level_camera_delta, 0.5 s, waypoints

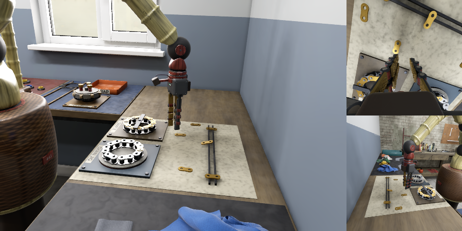R 22 392 918, -1 100 0, 30 0 -95, 30. Base. Camera 1261, 1 37 93, 100 -4 0

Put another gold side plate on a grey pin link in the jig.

R523529531501542499500 B500500500
